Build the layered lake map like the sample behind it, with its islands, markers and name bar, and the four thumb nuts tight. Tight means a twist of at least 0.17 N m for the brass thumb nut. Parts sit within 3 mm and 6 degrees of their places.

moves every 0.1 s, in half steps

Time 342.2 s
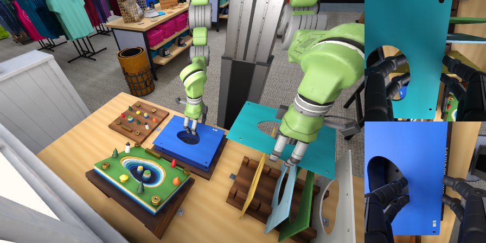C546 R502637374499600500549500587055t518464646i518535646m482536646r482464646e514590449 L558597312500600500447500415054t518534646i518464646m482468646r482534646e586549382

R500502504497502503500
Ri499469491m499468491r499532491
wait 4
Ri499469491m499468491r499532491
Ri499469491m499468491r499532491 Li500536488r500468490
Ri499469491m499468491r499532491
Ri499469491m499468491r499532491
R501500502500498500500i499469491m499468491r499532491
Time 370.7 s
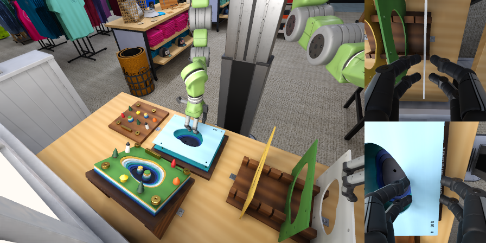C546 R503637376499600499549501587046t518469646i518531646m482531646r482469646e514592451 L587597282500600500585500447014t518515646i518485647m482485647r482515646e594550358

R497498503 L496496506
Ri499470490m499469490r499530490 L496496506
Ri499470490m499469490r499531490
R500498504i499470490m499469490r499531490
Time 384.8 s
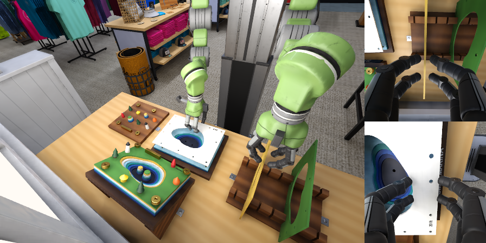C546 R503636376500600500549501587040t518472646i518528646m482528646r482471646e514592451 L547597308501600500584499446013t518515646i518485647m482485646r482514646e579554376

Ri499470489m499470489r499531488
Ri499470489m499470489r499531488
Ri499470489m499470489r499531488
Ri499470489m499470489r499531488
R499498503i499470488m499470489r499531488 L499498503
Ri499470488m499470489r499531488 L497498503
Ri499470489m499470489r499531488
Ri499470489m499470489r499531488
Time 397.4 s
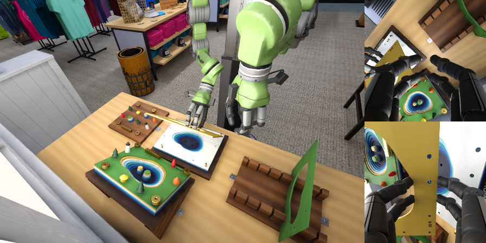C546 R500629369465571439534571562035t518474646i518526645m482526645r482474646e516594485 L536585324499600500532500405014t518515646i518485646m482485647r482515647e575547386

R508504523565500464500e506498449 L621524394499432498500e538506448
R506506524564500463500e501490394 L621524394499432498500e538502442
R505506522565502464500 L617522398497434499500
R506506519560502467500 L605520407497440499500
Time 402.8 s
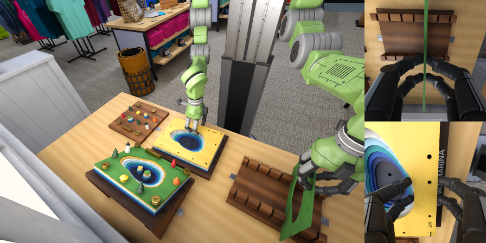C546 R503641377499600499549502587042t518471646i518529646m482529646r482471646e514590454 L570602292500600500584500446000t518506645i518492646m482492646r482506646e588556366

R500482504498500501500 L493390490
R500472504497500503500 L486368478
R501466502494500505500i500501500m500501500r500499500 L480358470
R502470499483500510500t500499500 L477356464
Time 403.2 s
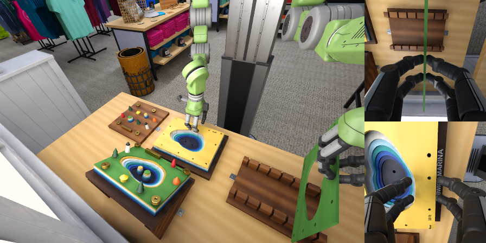C546 R503636377497600496549505587042t518471646i518529646m482529646r482471646e515589455 L568576287500600500584500446000t518506645i518492646m482492646r482506646e585537359

R503478501469500518500t500499501i500502501m500502501 L477368469500502500500
R503484501453500527500 L474402485500508500500
R504488500442500532500t500499501 L464440507498516501500
R504488500437500535500r500499500 L433474536498534501500
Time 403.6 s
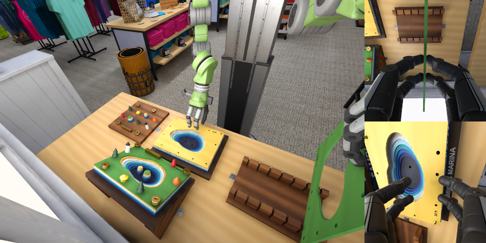C546 R503632375479592466545540580045t518470647i518531647m482531647r482470646e517593472 L562556283500600500581500441000t518506645i518492646m482492646r482506646e582518354

R504490500437500535500e498504569 L402490559498554501500e452504530
R504492498437498535500e480498597 L374498576500568500500e441510539
R503494497433498536500e485494559 L357500583500576500500e435508540
R505494496433498536500e481494537 L353500587500580500500e431502542
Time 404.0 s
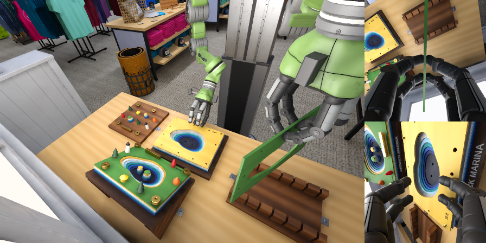C546 R503629373458559431529580552045t518469647i518531647m482531647r482469646e514593492 L537555297500600500545500411000t518506645i518492646m482492646r482506646e570519362

R506496495435496536500e483498521 L357500588500580500500e429498538
R507498497438496534500e487500510 L358502589500580500500e428500534
R509498496446496531500e494504496 L362506594501578502500e427504537
R508496494458498523500 L375526613501574502500
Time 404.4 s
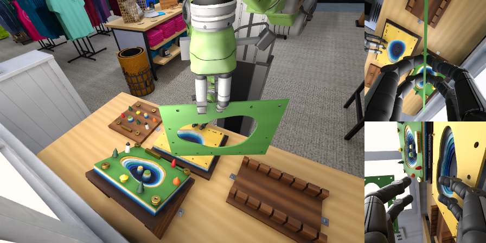C546 R504627372451514414507599512045t518469647i518531647m482531647r482469646e510593494 L506556316501600500488500401000t518506645i518492646m482492646r482506646e555519370

R506498495473498514500 L396548630501568502500
R504498498486500508500 L435568634501548502500
L475580627501528502500
L506586616
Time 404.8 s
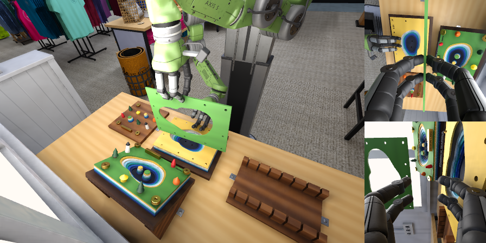C546 R504626371451499413500600500045t518469647i518531647m482531647r482469646e511595491 L490569344500600500452500412000t518506645i518492646m482492646r482506646e550531386

L521582602e542572565
Re501504502 L523564575e539544548
L517542547
L509522525502500499500
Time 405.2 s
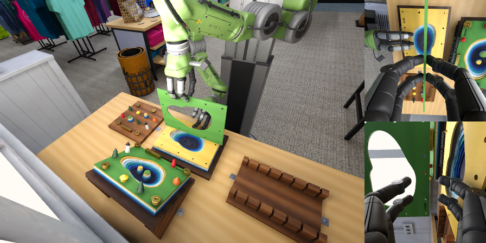C546 R505626371451499413499600500045t518469647i518531647m482531647r482469646e511595491 L493583361499600500451499413000t518506645i518492646m482492646r482506646e558543397

hold
hold
hold
hold
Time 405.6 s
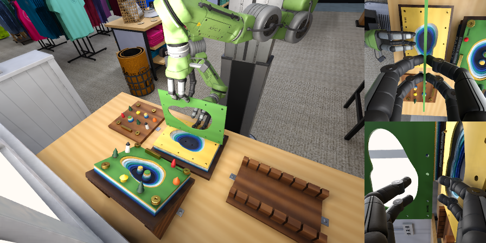C546 R504626371451500413500600500045t518469647i518531647m482531647r482469646e511595491 L493584361500600500451500413000t518506645i518492646m482492646r482506646e558544397

hold
R504500500 L504498500
hold
L504500500
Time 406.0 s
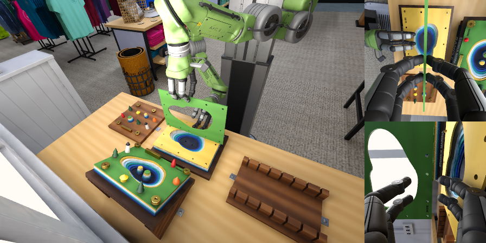C546 R505626371451500413499600500045t518469647i518531647m482531647r482469646e511595491 L493584361500600500451500413000t518506645i518492646m482492646r482506646e558543397

R503498501
L503498501
hold
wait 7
R503494501
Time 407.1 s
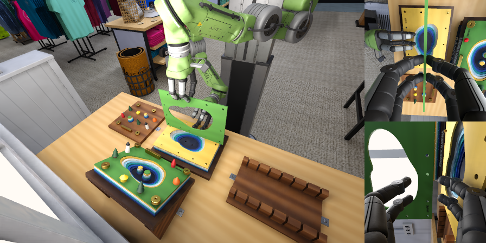C546 R505626371451500413499600500045t518469647i518531647m482531647r482469646e511595491 L494584361500600500451500413000t518506645i518492646m482492646r482506646e558544397

R501486502
R494480505504498498500
R482480513510500493500
R451490528525502487500
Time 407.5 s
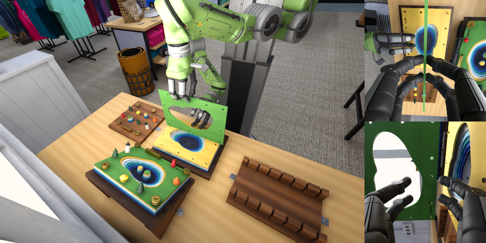C546 R503623372451504413502600504045t518469647i518531647m482531647r482469646e510594495 L494584361500600500451500413000t518506645i518492646m482492646r482506646e558544397

R426498540535500480500
R424502545537500479500
R433502541533500481500
R437502535531500482500
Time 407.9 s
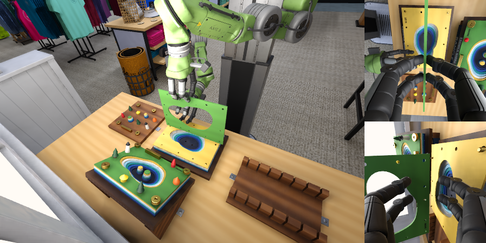C546 R487625380453533418516595529045t518469647i518531647m482531647r482469646e518588507 L493584362500600500451500413000t518506645i518492646m482492646r482506646e558544397

R434504534531502482500
R433506536533502481500
R433506536533500481500
R447504528528498485500
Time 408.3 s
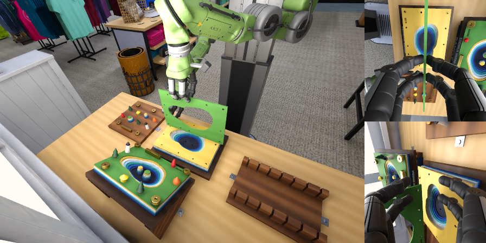C546 R472626388459557429528582549045t518469647i518531647m482531647r482469646e530582502 L494584361500600500451500413000t518506645i518492646m482492646r482506646e558544397

R464506518522498490500
R471506513518500492500
R471506509516500491500
R472510491510500493500 Li500530481r500470481
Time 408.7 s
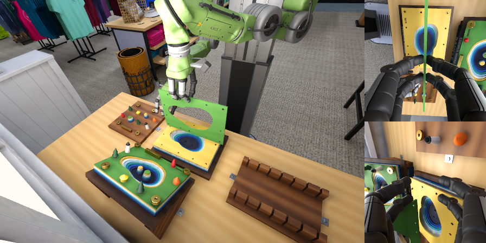C546 R465628391463569438534572560045t518469647i518531647m482531647r482469646e531588494 L494584361500600500451500413000t518506645i518492646m482492646r482506646e558544397

R473518468
R475524454502500499500
R477526449
R482522455
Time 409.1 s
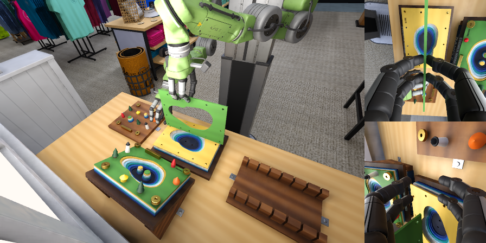C546 R459633382464571439535570562045t518469647i518531647m482531647r482469646e524593484 L494584361500600500451500413000t518506645i518492646m482492646r482506646e558544397

R486516464
R494508481
R499500494
R504498500
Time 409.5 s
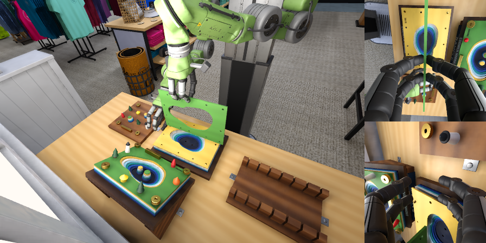C546 R457636377464571439535570562045t518469647i518531647m482531647r482469646e521594480 L494584361500600500451500413000t518506645i518492646m482492646r482506646e559544397

hold
R504498500
R506498499
R506500499499498498500
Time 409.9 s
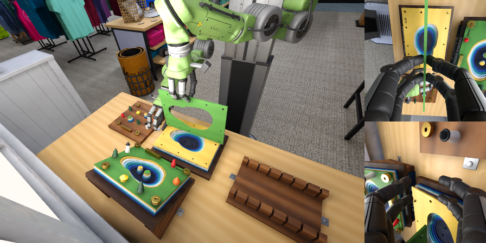C546 R457635377464571439535570562045t518469647i518531647m482531647r482469646e521594480 L494584361500600500451500413000t518506645i518492646m482492646r482506646e558544397

R504500500
hold
R504498500
hold
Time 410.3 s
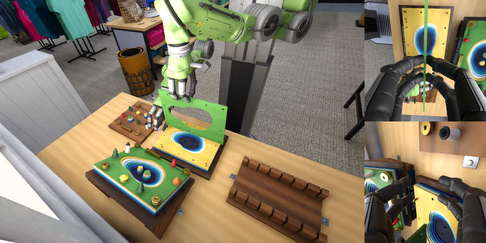C546 R458636377465571439535570562045t518469647i518531647m482531647r482469646e521594480 L494584361500600500451500413000t518506645i518492646m482492646r482506646e558544397

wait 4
R500498500
hold
hold
hold
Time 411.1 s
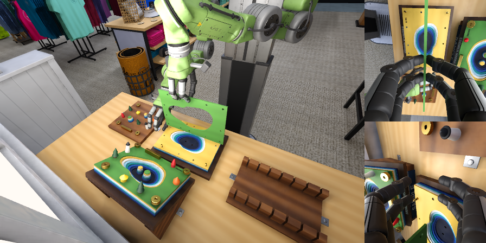C546 R458636377465571439535570562045t518469647i518531647m482531647r482469646e521594480 L494584361500600500451500413000t518506645i518492646m482492646r482506646e558544397

R506494508
R509488516
R512484523
R518474540
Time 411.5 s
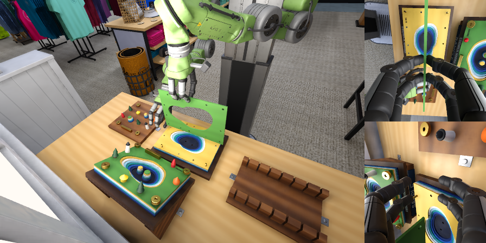C546 R460633380465571439535570562045t518469647i518531647m482531647r482469646e523594483 L494584361500600500451500413000t518506645i518492646m482492646r482506646e558544397

R525464552
R534460551496500502500
R542468536490500507500
R561482504477500512500
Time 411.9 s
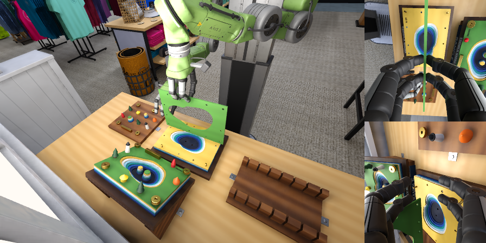C546 R467626389463567435533575558045t518469647i518531647m482531647r482469646e530591493 L494584361500600500451500413000t518506645i518492646m482492646r482506646e558544397

R574492478467500519500
R577496466463500521500
R576500464465500520500
R574502465464498518500
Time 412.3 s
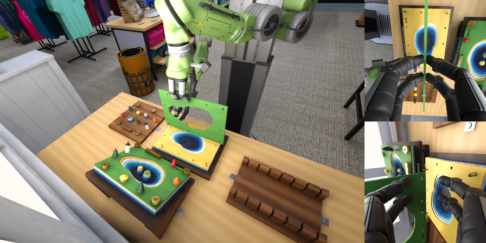C546 R482625382454543422521590538045t518469647i518531647m482531647r482469646e524590506 L494584361500600500451500413000t518506645i518492646m482492646r482506646e558544397

R574502465464498518500
R572502466466498517500
R570498466466500517500
R572500466465500520500
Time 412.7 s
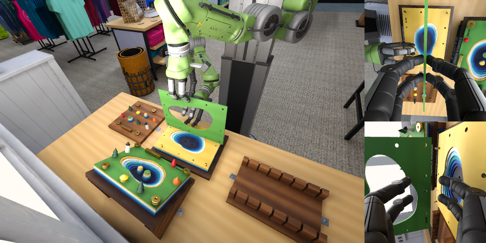C546 R497625374451516414508599514045t518469647i518531647m482531647r482469646e512593502 L493584361500600500451500413000t518506645i518492646m482492646r482506646e558544397

R567500468467500519500
R546504480479498512500
R521508493489498505500
R506508499
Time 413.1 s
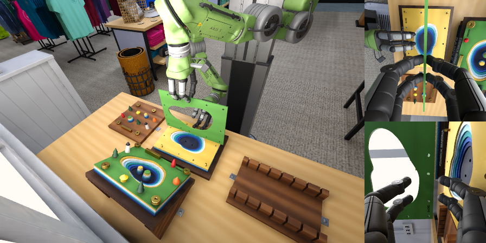C546 R505626370451500413500600500045t518469647i518531647m482531647r482469646e511596492 L494584361500600500451500413000t518506645i518492646m482492646r482506646e558544397

hold
hold
hold
hold
R496500491i500501500
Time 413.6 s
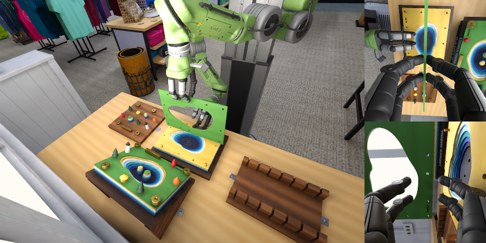C546 R505626370451501413500600500045t518469647i518531647m482531647r482469646e511596492 L494584361500600500451500413000t518506645i518492646m482492646r482506646e558544397

R489500481
R484498470
R482500464500502500500
R483500466
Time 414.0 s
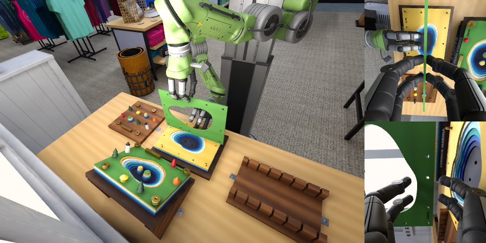C546 R502626364451500413500600500046t518469647i518531647m482531647r482469646e514597488 L494584361500600500451500413000t518506645i518492646m482492646r482506646e558544397

R486498473
R491498484
R497498493
hold
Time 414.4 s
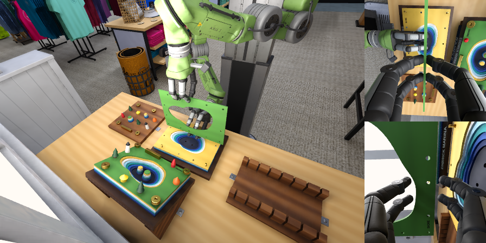C546 R499626360450501413500600500046t518469647i518531647m482531647r482469646e515598485 L494584361500600500451500413000t518506645i518492646m482492646r482506646e558544397

hold
Rt500503500i500497500m500497500r500502501
Rt500509500i500491500m500491500r500508501
Rt500511500i500488500m500488500r500511500
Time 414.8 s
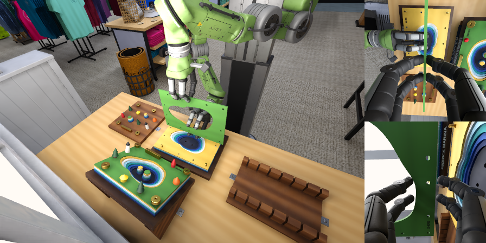C546 R499626360450501413500600500036t518474647i518527647m482526647r482473647e515598484 L494584361500600500451500413000t518506645i518492646m482492646r482506646e558544397

Rt500504499i500494499m500494499r500506499
Rt500510496i500486495m500485495r500514495
Rt500518492i500475489m500474488r500525489
Rt501520492i500473489m500472488r500527489
Rt501515495i500480493m500479492r500520493
hold
Rt500517494i500477491m500476491r500523491
Rt500519492i500474489m500473488r500527489 Li500531480r500470482
Rt500521491i500471487m500470486r500529487
Rt501519493i500475490m500474489r500526490
Rt501517494i500477491m500476491r500523491 Lt500486492i500524486m500524486r500477487
Rt501515494i500479492m500478491r500522492 Lt500495498i500509497m500509497r500492497
Rt500518493i500476490m500475489r500525490 Lt500501500i500499500m500499500r500501500
Rt500520492i500473489m500472488r500528488 Lt500501500r500501500
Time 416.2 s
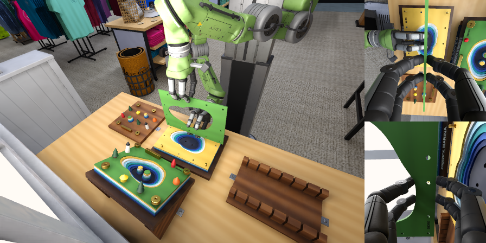C546 R499626360450501413500600501031t518477646i518523646m482523646r482476646e515598484 L494584361500600500451500413001t518508646i518491646m482491647r482508647e558544397

Rt500521492i500471488m500470487r500529488 Lt500501499i500498499m500498499r500501499
Rt501518493i500475490m500474489r500525490 Lt500502499i500498499m500498499r500501499
Rt501514495i500480493m500479493r500520493 Lt500505500i500495500m500495500r500506500
Lt500506501r500507500
Lt500504501i500497501r500505500
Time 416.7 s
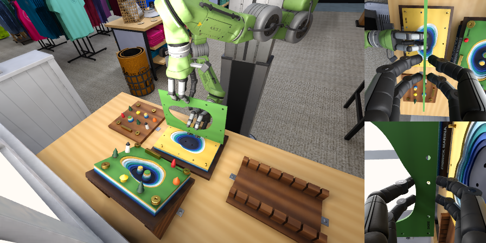C546 R499626360450501413500600500031t518477646i518524646m482523646r482476646e515598484 L494584361500600500451500413010t518513646i518486646m482487646r482513647e558544397

hold
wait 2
L503496501t500501500
L503486501
L503476501t500504500i500497500m500497500r500503500
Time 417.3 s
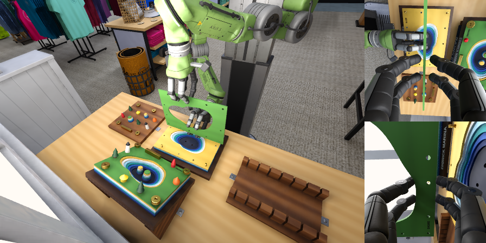C546 R499626360450501413500600500031t518477646i518524646m482523646r482476646e515598484 L494583361500600500451500413014t518515646i518485647m482485647r482515646e558543397

L508468499500498500500
R501498502502500499500 L518468496500496500500m500497500
R502496505510500493500e502500504 L550492480500490500500e530506498
R503490512523500488500e499498512 L587520464500482500500e552538499
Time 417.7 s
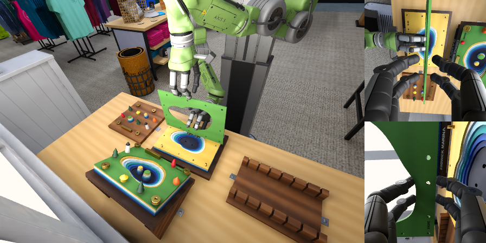C546 R499626360450504413503600504031t518477646i518524646m482523646r482476646e515597485 L498578359500600500454500411020t518518646i518483647m482482647r482517646e561540397

R505484517536500482500e496496515 L609536456500478500500e564550500
R507480521546500475500t500516495i500477492m500476491r500522492e497492523 L617540452500476500500e565548504
R507476521552500468500t500518493i500473489m500469487r500521492e505490506 L625554462501468497500t500500501e568556511
R507482525559500465500t500516494i500479490m500477489r500520491 L631562475501460497500
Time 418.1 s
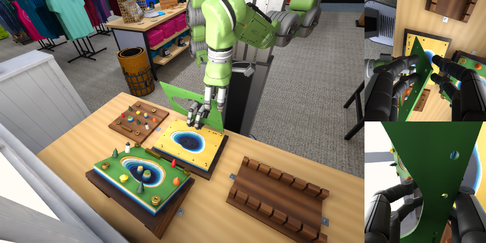C546 R499624364453539421520592534000t518491641i518505639m482505640r482493640e514596490 L522587350499600500472500404020t518518646i518482647m482482647r482518646e576552398

R507482525563498465500t500490506i500516508m500513507r500488507 L621570512501452497500
R508484523560498467500i500521510 L595568545499450498500
R507492515537498479500i500523509r500488505 L551542541499470498500
Rt500496501i500509503m500507502 L516514517501490497500
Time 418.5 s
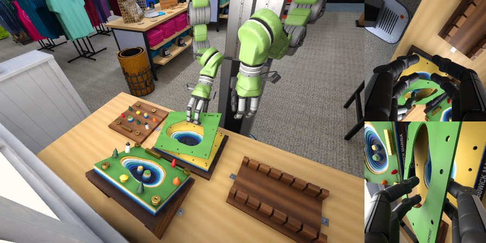C546 R501621369467574441536568564023t518482647i518521648m482517646r482483646e517595480 L542599354499600499502499400020t518518647i518482647m482482647r482518646e590564409

Ri500500499 L499502503
Ri500495498
hold
R501498502
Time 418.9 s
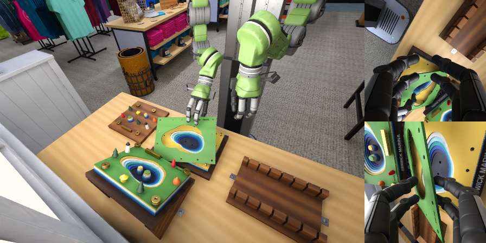C546 R501622369467575442536566565023t518481647i518520647m482519647r482481646e517595480 L542600354500600500502500400020t518518647i518482647m482482647r482518646e590564408

hold
Ri500499500 Lt500502500i500498500m500498500r500502500
L498500501500498500500t500507500i500492500m500493500r500508500
L495502498500494500500t500513500i500487500m500487500r500513500
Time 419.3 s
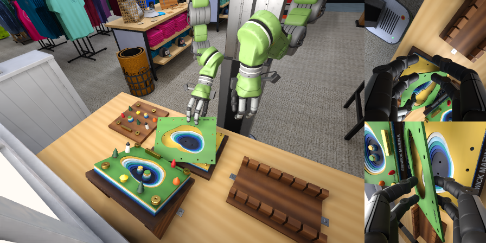C546 R501622369467575442536567565022t518481647i518519647m482519647r482481646e517595480 L542600354500600500503500400024t518520647i518480647m482480647r482520646e590564408

L487506495501482497500t500516499i500483500m500483500r500517500
L478510490502472495500t500513499i500486500m500486500r500514500
L470514487504462494500t500508500
L467516484506456493500e466496467
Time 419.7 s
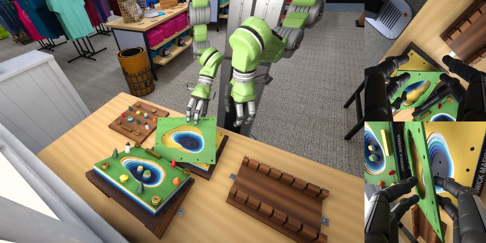C546 R501622369467575442536566565022t518481647i518519647m482519647r482481646e517595480 L537602352503600502522502402057t518537646i518464647m482464647r482536646e585565404

L464516483506454493500e466490467
L464516483504454494500e466490467
L466518482504454494500e466492467
L466518482504454494500e466492467
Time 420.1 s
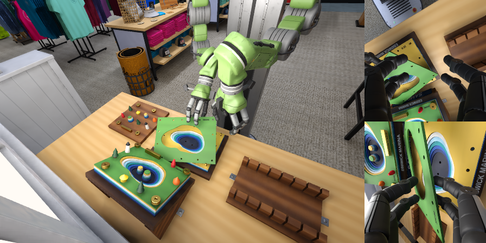C546 R501622369467575442536566565022t518481647i518519647m482519647r482481646e517594480 L530606348507599508553503416060t518538647i518462647m482462647r482538646e577562397

L464516483504452494500e466490467
L464516483504452494500e468490468
L466516482504454494500e468488468
L466518482504454494500e468490468
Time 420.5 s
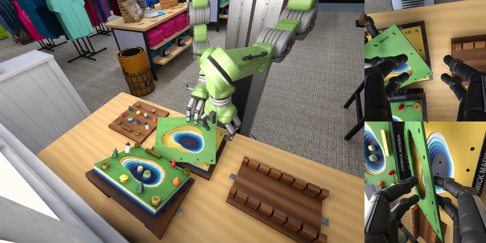C546 R501622369467575442536566565022t518481647i518519647m482519647r482481646e517595480 L522610344509599515579502439060t518538647i518462647m482462647r482538646e570560389

L466518482504452494500
L467518484504452494500
L470520487507456490500
L474526492510462489500
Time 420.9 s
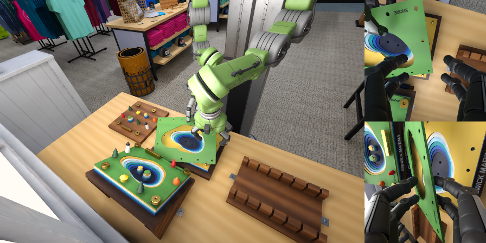C546 R501622369467575442536567565022t518481647i518519647m482519647r482481646e517595480 L514615341509597522595498469060t518538647i518462647m482462647r482538646e563559382

L484530498514474487500
L494532505517486488500
L502530510517494490500
L506526513518498492500
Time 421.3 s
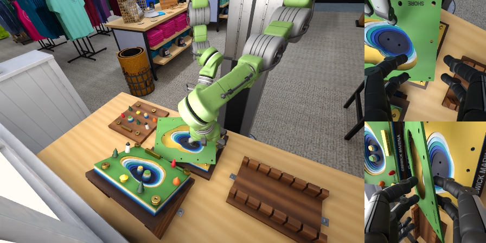C546 R501622369467575442536566565022t518481647i518519647m482519647r482481646e517595480 L512622341514592535598492481060t518538647i518462647m482462647r482538646e557558375

L505518511515498493500
L504510509509500496500
hold
L502500504
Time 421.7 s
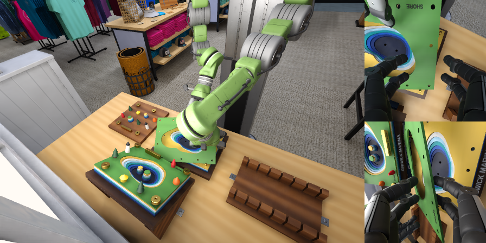C546 R501622369467575442536566565022t518481647i518519647m482519647r482481646e517595480 L513624343518589543598490481060t518538647i518462647m482462647r482538646e554556372

hold
hold
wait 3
L501500502
hold
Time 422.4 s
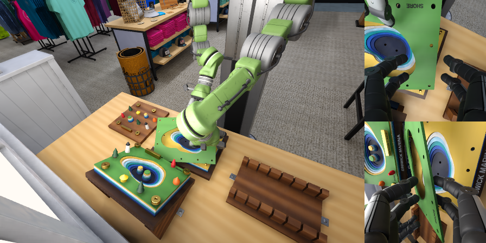C546 R501622369467575442536566565022t518481647i518519647m482519647r482481646e517595480 L513625343518589542598490481060t518538647i518462647m482462647r482538646e554556372

L501498502
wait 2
L502504504
L505510506500498500500
L506514508
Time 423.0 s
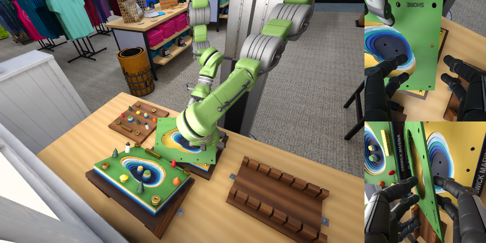C546 R501622369467575442536566565022t518481647i518519647m482519647r482481646e517595480 L513626343517589542598490481060t518538647i518462647m482462647r482538646e554557372

L507518510502498499500
L505518511
L505514511
L505512511
